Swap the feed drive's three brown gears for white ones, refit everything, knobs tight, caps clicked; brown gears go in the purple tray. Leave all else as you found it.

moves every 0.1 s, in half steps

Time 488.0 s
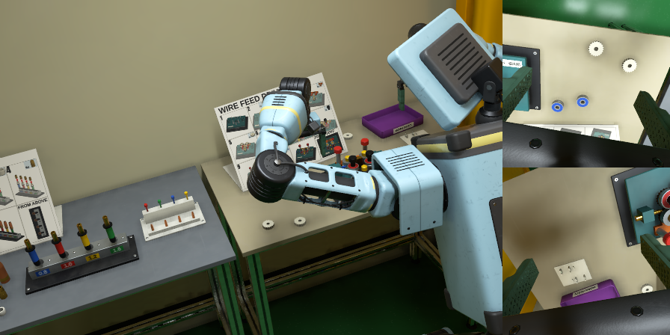C533 R604716641500600500402500481110e674691629 L508719589500600500402500480110e487681517

hold
B500501503
B502503511
B504505523
B505508535
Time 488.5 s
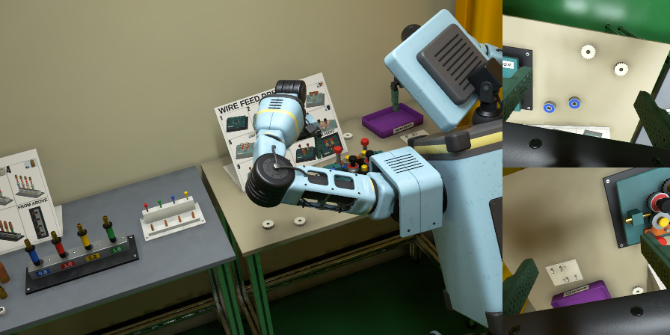C533 R597716641500600500403500476110e669691631 L503719584500600500403500475110e485681513

B507511545
B508513553
B509514561
B510516568
B510518574
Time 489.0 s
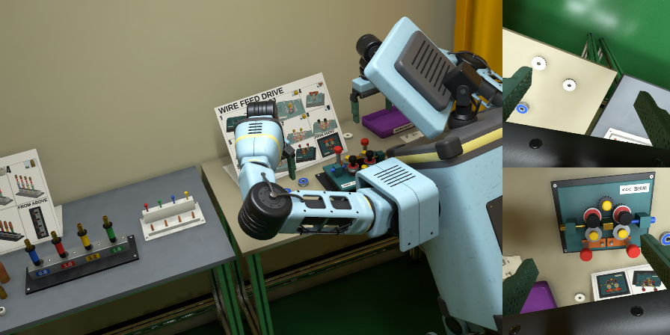C533 R562716633500600500411500455110e637691639 L483719557500600500411500454110e482681485

B511519577
B511519578
B511519578
B511518577
B510517573
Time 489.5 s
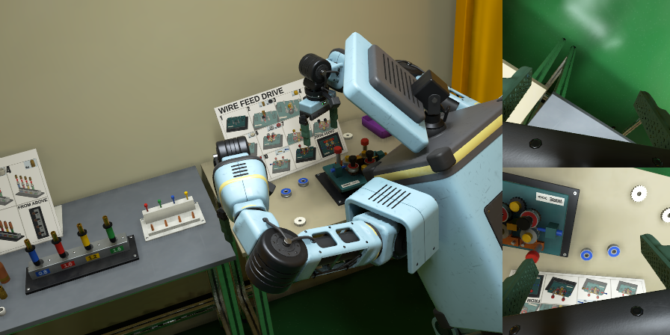C533 R520716611500600500428500431110e590691639 L467720516501600500428501430110e486681447

B509516568
B509515561
B508513553
B506510543
B505507533
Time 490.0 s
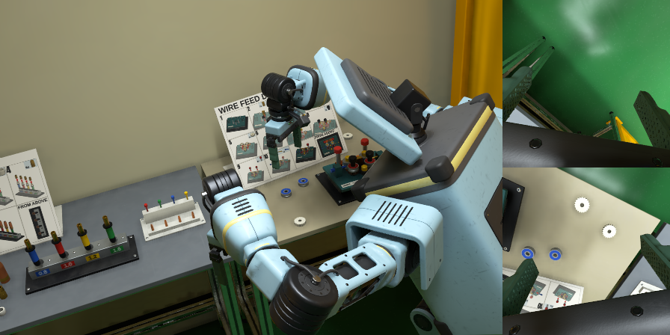C533 R496716589500600500443500418110e556691630 L463720485501600500444501417110e497681420

B504505522
B502502511
hold
hold
hold
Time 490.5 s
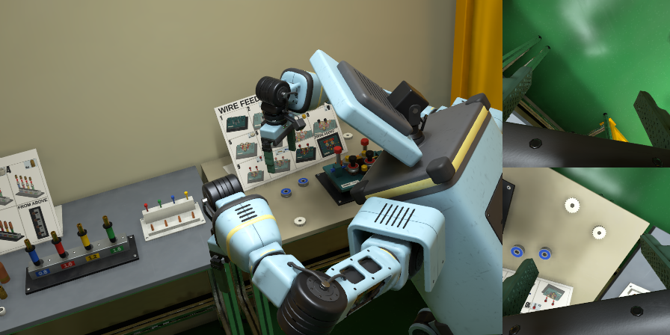C533 R493716586500600500445500416110e550691628 L463719481500600500446500416110e500681415

hold
hold
hold
hold
R517506514500522500500e521486522
R536514532500544500460e547472548
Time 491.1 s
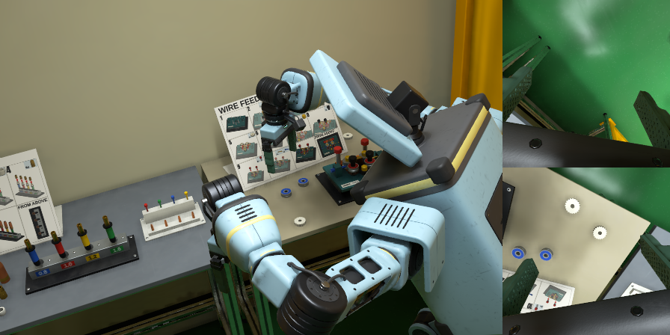C533 R494716587500600500440500420110e552690629 L463720481501600500446500416110e500681415

R558522552500558500460e570464566
R575526563500568500460e585466573
R583530569500578500460e594482575
R583532569498584499460e595500571
R582534571498588499460e594508562
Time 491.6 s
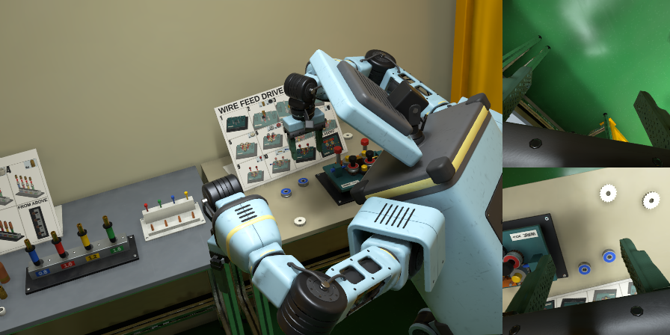C533 R514724603499600500404499474069e575684648 L463720481501600500446500416110e500681415

R582532571498590499460
R583532569501592498468
R581534568501594498500
R581534568500590500500e606520534
R581534568498586499500e607524527
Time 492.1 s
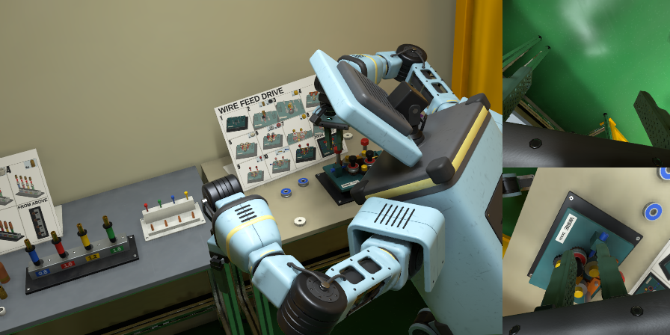C533 R536733622499600500417499556023e602689661 L463720481501600500446501416110e500681415

R580534567498580499500e602528517
R574534562501574498500
R557526548501562498500
R538518533501550498500
R519510518501530498500
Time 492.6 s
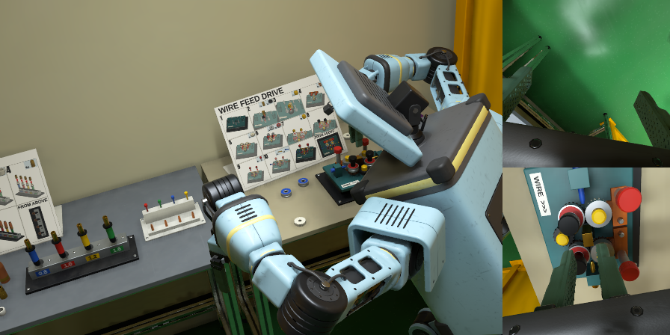C533 R554741636500600500467500594023e625696663 L463719481500600500446500416110e500681415

hold
hold
hold
R500524497
R500548497
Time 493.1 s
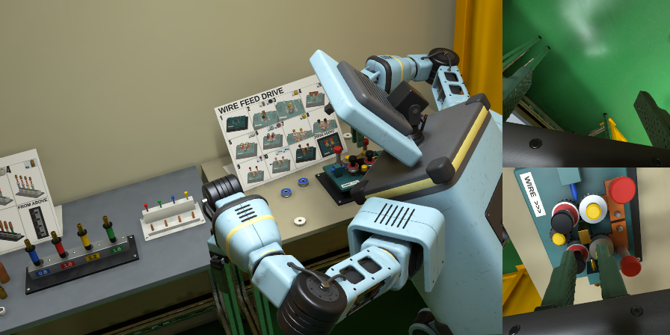C533 R554743637500600500471500596023e625697664 L463719481500600500446500416110e500681415

R500560497
R500558497
R500544500
R500526500499500502500e506500499
R500512500e506496499
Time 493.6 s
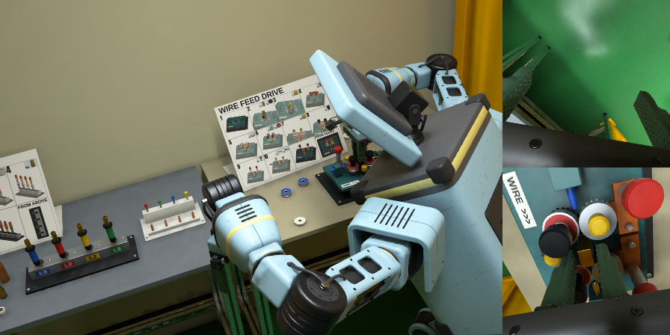C533 R554756636500600500471500596023e626701664 L463720481501600500446500416110e500681415

Re500502500
hold
R500500500500500500477
hold
hold
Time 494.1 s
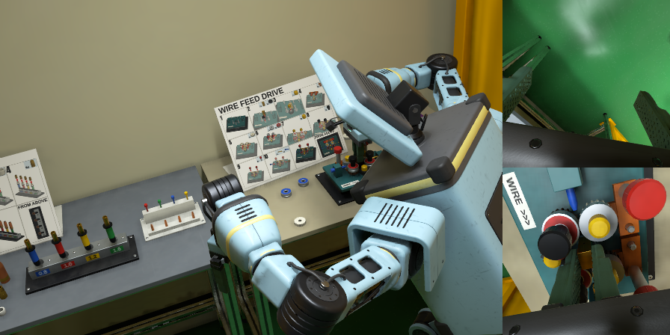C533 R554756636500600500471500596014e626702664 L463720481500600500446500416110e500681415

hold
hold
hold
R500484500
R500466500
R500438500
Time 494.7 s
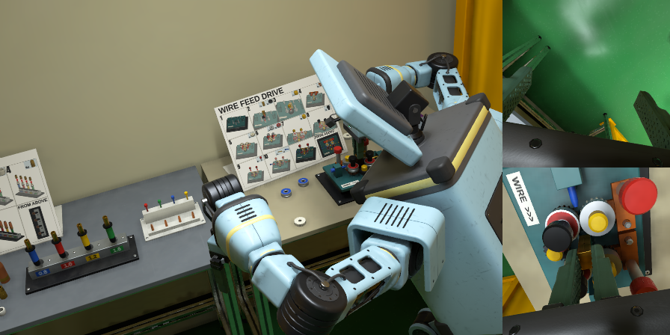C533 R554751636500600500471500596013e626701664 L463719481500600500446500416110e500681415

R500418500
R506418505500506500500
R514434514501512498500e514480496
R538454536501524498500e539494493
R560472556500536500500e570512489
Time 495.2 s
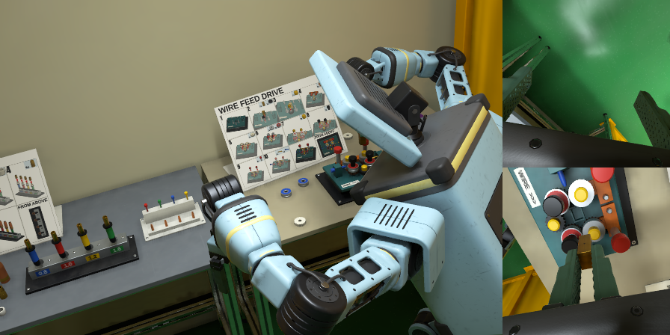C533 R560734642500600500484500599013e630696663 L463720481501600500446500416110e500681415

R573492569500544500500
R576510571500548500500
R573528569500552500500
R570544563501554498500
R562560557501554498500
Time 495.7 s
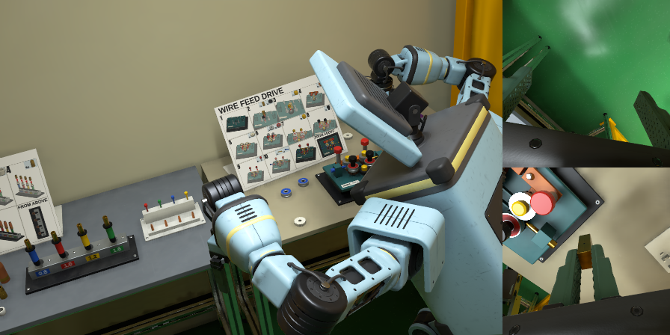C533 R580740660500600500531500595013e652707657 L463719481500600500446500416110e500681415

R556570552501554498500
R547578543500550500500
R539578534502546501500
R527562524503540500500
R516542515500532500500
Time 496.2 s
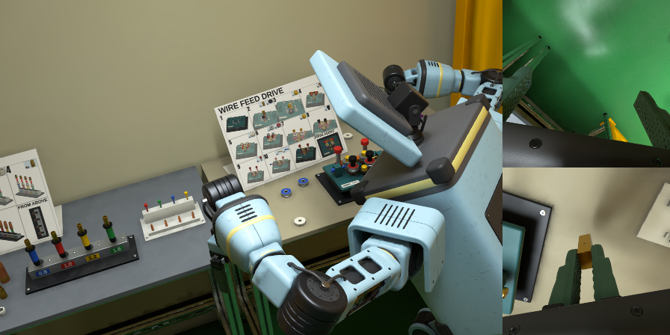C533 R591759669500600500568500573013e664714651 L463719481500600500446500416110e500681415

R505522507500518500500
hold
hold
R500498500
R500502500
R500514500
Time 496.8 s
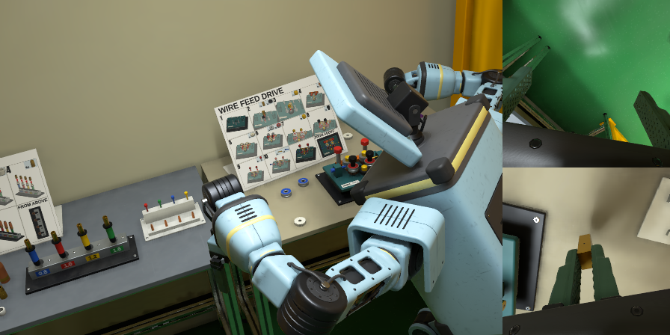C533 R591761670500600500572500570013e665714650 L463719481500600500446500416110e500681415

R500526500498500499500
R500530500
R500526500
R500518500
R500512500
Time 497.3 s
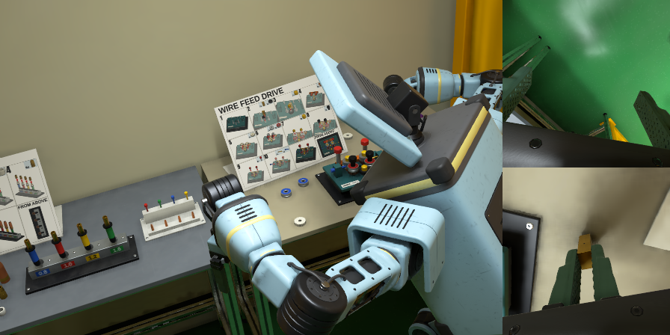C533 R591768670501600500572500570013e665714650 L463719481500600500446500416110e500681415

hold
hold
R500502500500500500515
R500502500500500500510
hold
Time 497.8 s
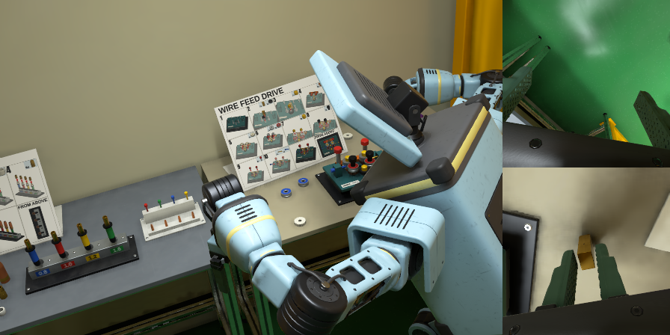C533 R591769670501600500572500570024e665715650 L463719481500600500446500416110e500681415

hold
R500496500
R498476499500504500500
R495452496500510500510
R481430479500526500500
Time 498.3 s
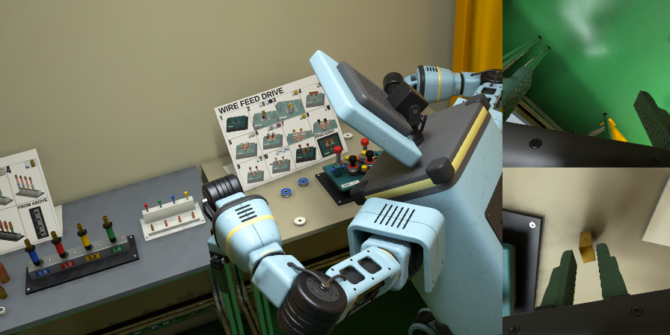C533 R591764670500600500574500567025e665714650 L463719481500600500446500416110e500681415

R464418461500542500500
R448422443500554500500
R441438430498560499500
R437454422498566499500e432466530
R435468417500568500500e428458529 Le500498500
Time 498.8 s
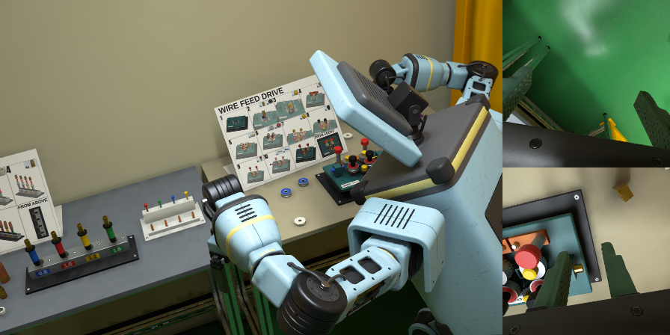C533 R577746654500600500597500523033e652708658 L463719481500600500446500416110e500681415

R436488413500566500500e426460525
R442502415500562500500e425462520
R456512434500554500500
R473516458500544500500
R486514479497524500500
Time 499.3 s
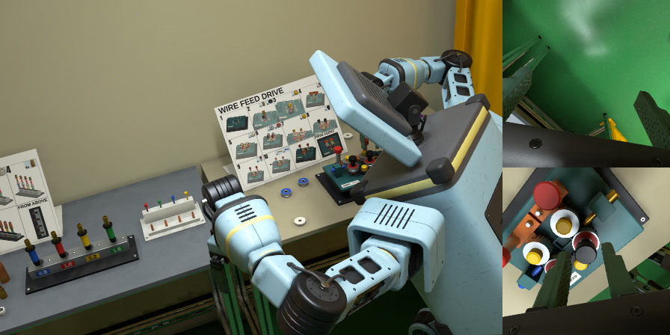C533 R563746635500600501596500471033e634699662 L463720481501600500446500416110e500681415

R495506493497508500500
hold
hold
R500516500502500501500
R502530501
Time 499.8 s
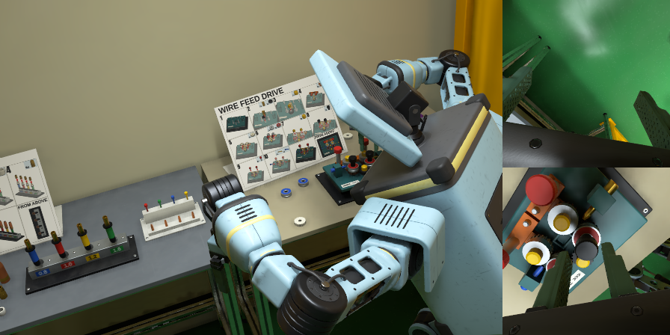C533 R563748634500600500595500467033e634700663 L463719481500600500446500416110e500681415

R502528501
R500520500
hold
hold
hold
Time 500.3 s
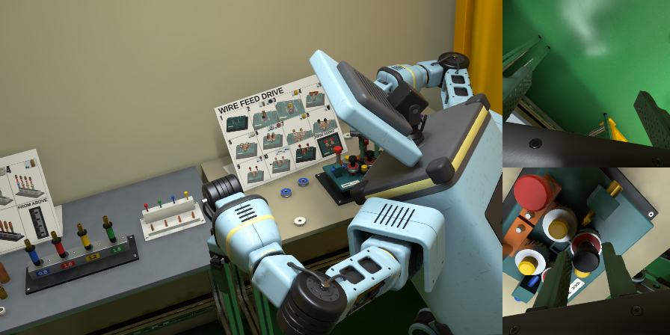C533 R563752634500600501595501467033e634701663 L463719481500600500446500416110e500681415

R502500501500500500467
hold
hold
hold
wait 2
R500500500500456500500
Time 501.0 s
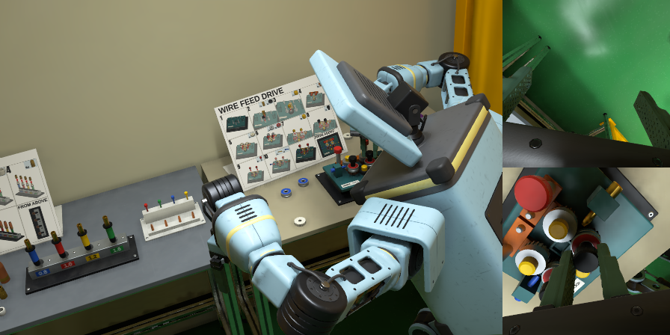C533 R563752634500600501595501468024e634701663 L463720481501600500446500416110e500681415

R500500500500410500500
R500500500500392500500e504500501
R500500500500392500500
R500500500500392500500
R500500500500392500500
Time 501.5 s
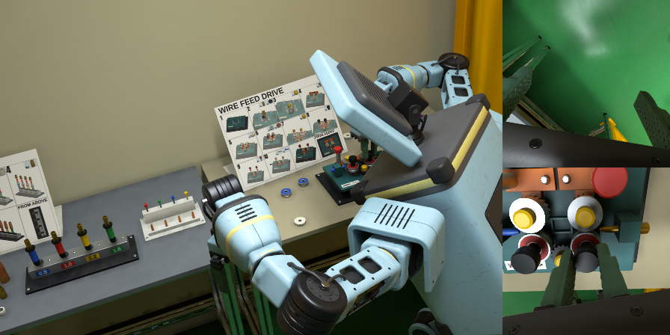C533 R563752634500600501583500556024e634702663 L463719481500600500446500416110e500681415

R500500500500392500500e503496500
R500500500500392500500
R500500500500392500500
R500500500500392500500
R500500500500392500500
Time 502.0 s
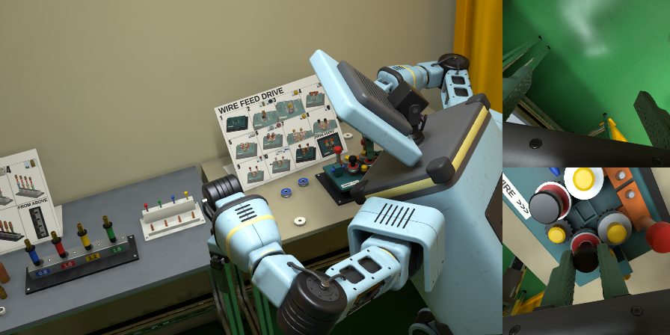C533 R563752634499600500496500600024e634703663 L463720481500600500446500416110e500681415

R500500500500392500500e498498499
R500500500500392500500
R500500500500392500500
R500500500500392500500
R500500500500392500500e498496499
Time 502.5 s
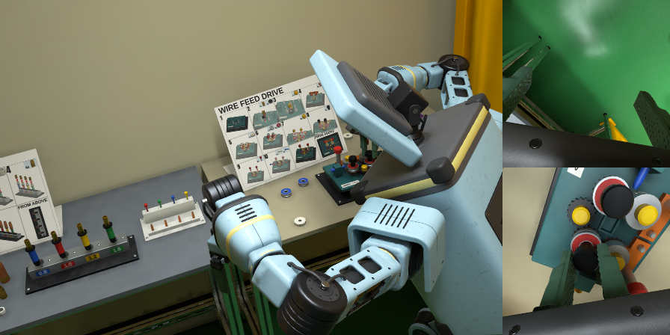C533 R563752634499600500413499550024e634703663 L463719481500600500446500416110e500681415

R500500500500392500500
R500500500500392500500
R500500500500392500500
R500500500500392500500
R500500500500392500500e498498499
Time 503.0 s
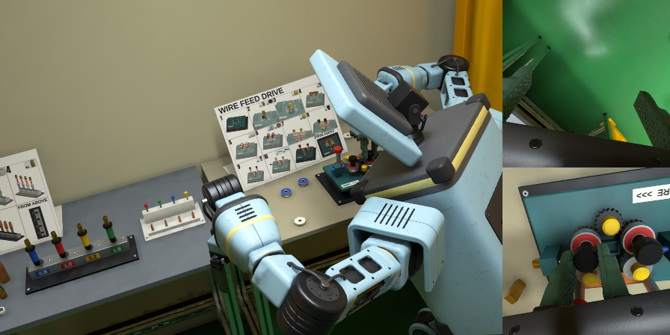C533 R563752634500600500412500453024e634704663 L463720481500600500446500416110e500681415

R500500500500392500500
R500500500500392500500
R500500500500392500500
R500500500500392500500e500500500
R500500500500398500514
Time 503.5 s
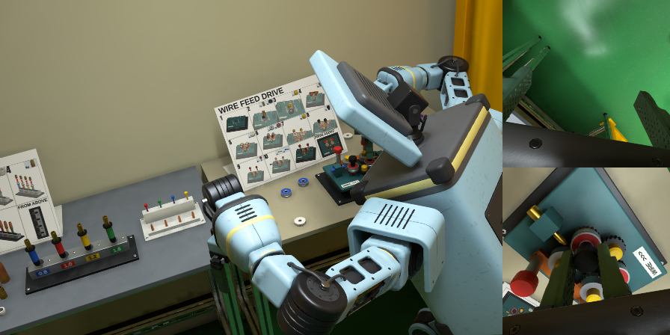C533 R563752634500600500493500400024e634704663 L463719481500600500446500416110e500681415

R500500500500436500509
hold
hold
R500500500500508500500
R500500500500546500500
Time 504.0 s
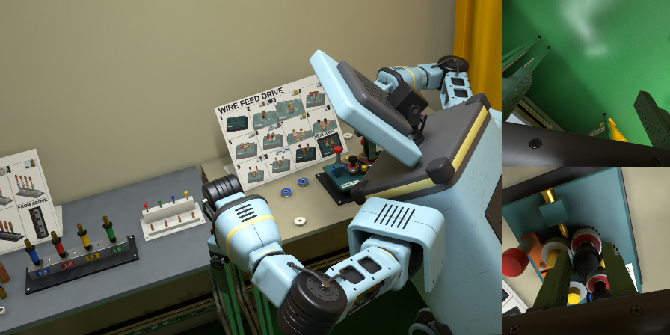C533 R563752634500600500519500402033e634704663 L463720481500600500446500416110e500681415

R500500500500586500500e501492498
R500500500500604500500
R500500500500608500500
R500502500500610500500
R500500500500610500500
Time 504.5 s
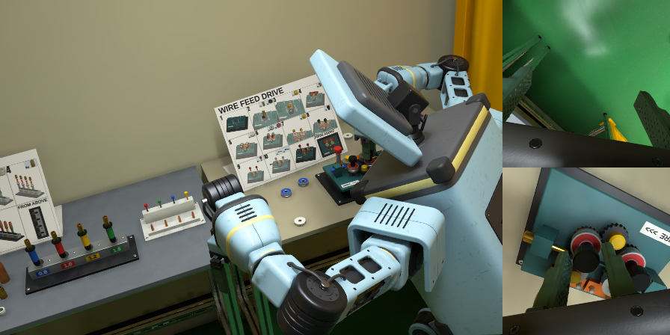C533 R563752634500600500434500425033e634704663 L463720481500600500446500416110e500681415

R500500500500608500500e501494498
R500500500500608500500
R500498500500610500500
R500500500500610500500
R500500500500608500500e501492498
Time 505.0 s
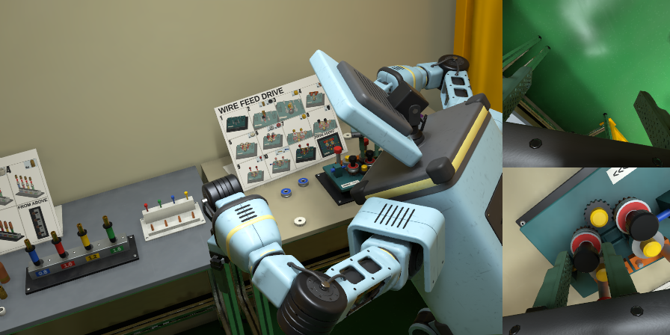C533 R563752634500600500402500518033e634703663 L463719481500600500446500416110e500681415

R500500500500608500500
R500500500500610500500
R500500500500610500500
R500500500500608500500
R500500500500608500500e503498500
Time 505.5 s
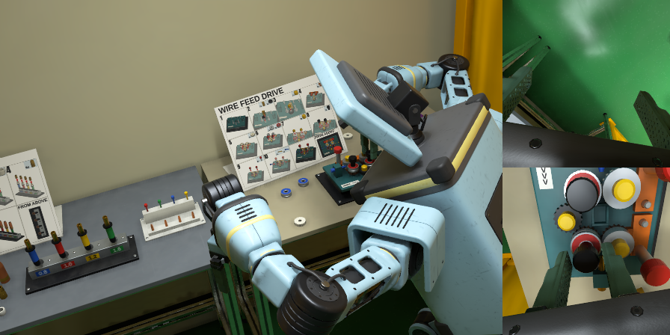C533 R563752634500600500464500593033e634703663 L463720481500600500446500416110e500681415

R500500500500610500500
R500500500500610500500
R500500500500608500500e503494500
R500500500500608500500
R500500500500608500500
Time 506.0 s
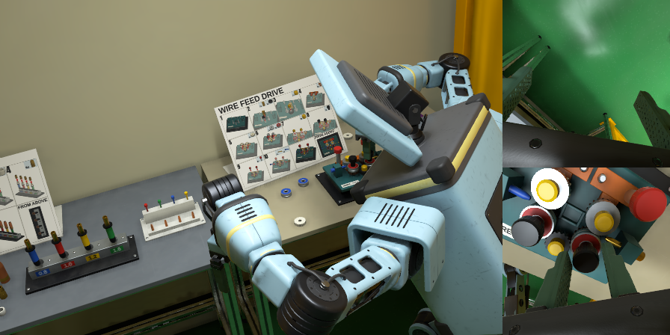C533 R563752634499600500560500580033e634702663 L463719481500600500446500416110e500680415

R500500500500610500500
R500500500500610500500e501492498
R500500500500602500500
R500500500500564500500
R500500500
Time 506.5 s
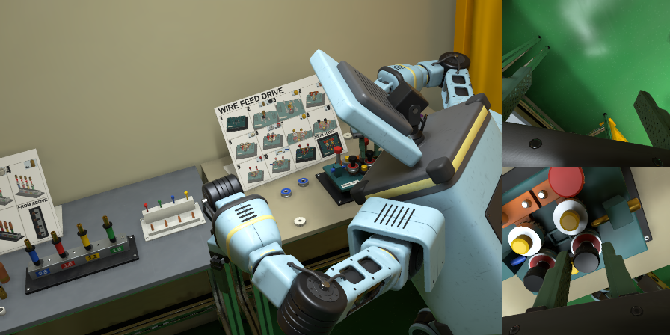C533 R563752634499600500600501503033e635701663 L463720481501600500446500416110e500681415

hold
R500500500500500500467
hold
hold
hold
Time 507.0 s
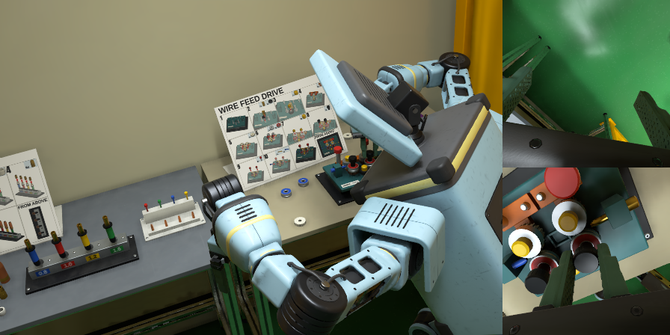C533 R563752634499600500600501502024e635701663 L463719481500600500446500416110e500681415

hold
hold
R500500500500454500500
R500500500500408500500
R500500500500392500500
R500500500500392500500e498496499
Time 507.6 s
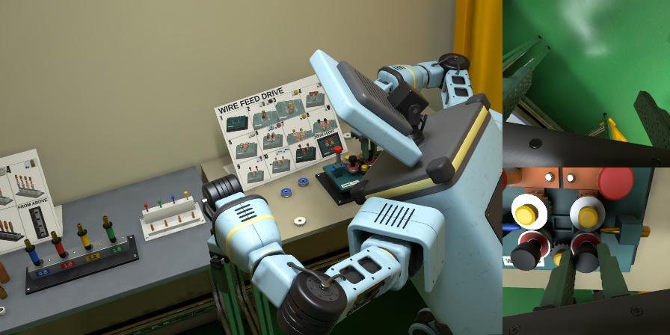C533 R563752634499600500579501561024e634702663 L463720481500600500446500416110e500681415

R500500500500392500500
R500500500500390500500
R500500500500390500500
R500500500500392500500
R500500500502392501500e498498499
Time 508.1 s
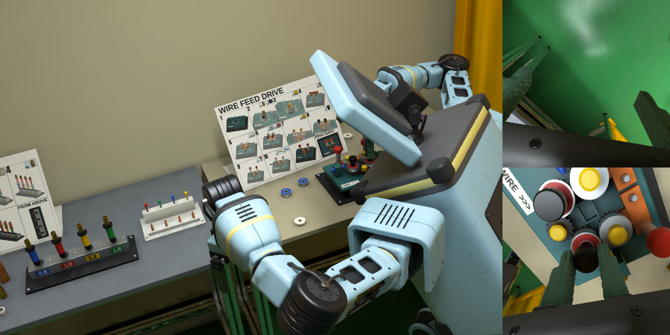C533 R563752634500600500489500599024e634703663 L463719481500600500446500416110e500681415

R500500500502390501500
R500500500500390500500
R500500500500392500500
R500500500500390500500e500498500
R500500500500390500500
